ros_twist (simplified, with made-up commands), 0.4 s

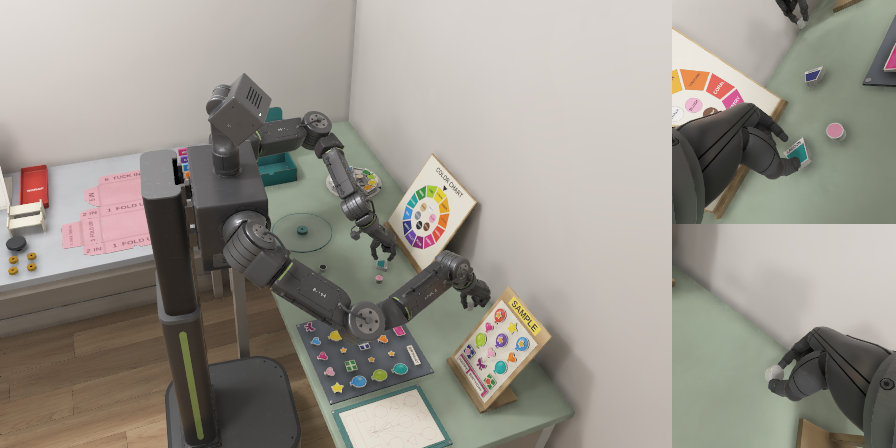R 669 -246 64, -1 0 -100, 100 0 -1, 9, tips 13 23 104, 13 52 105, 5 38 53, -8 36 47, -19 35 43. L 501 14 39, -1 0 -100, -93 36 1, 16, tips 13 -20 104, 13 -60 105, 5 -37 62, -8 -34 55, -18 -33 50. Base. Camera -49 -1219 1265, 24 74 -64, 96 -27 5

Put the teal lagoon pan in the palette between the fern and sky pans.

right_twist: {linear: {x: 0.000, y: 0.000, z: 0.000}, angular: {x: 0.00, y: 0.00, z: 0.00}}
right_gripper: {position: 0.000}
right_thumb: {thumb_x: 0.000, thumb_y: 0.000, thumb_z: 0.000}
right_index: {index_x: 0.000, index_y: 0.000, index_z: 0.000}
right_middle: {middle_x: 0.000, middle_y: 0.000, middle_z: 0.000}
right_ring: {ring_x: 0.000, ring_y: 0.000, ring_z: 0.000}
right_little: {little_x: 0.000, little_y: 0.000, little_z: 0.000}
left_twist: {linear: {x: 0.001, y: 0.005, z: -0.002}, angular: {x: 0.00, y: 0.00, z: 0.00}}
left_gripper: {position: 0.016}
left_thumb: {thumb_x: 0.000, thumb_y: 0.000, thumb_z: 0.000}
left_index: {index_x: 0.000, index_y: 0.000, index_z: 0.000}
left_middle: {middle_x: 0.000, middle_y: 0.000, middle_z: 0.000}
left_ring: {ring_x: 0.000, ring_y: 0.000, ring_z: 0.000}
left_little: {little_x: 0.000, little_y: 0.000, little_z: 0.000}
cmd_vel: {linear: {x: 0.000, y: 0.000}, angular: {z: 0.000}}
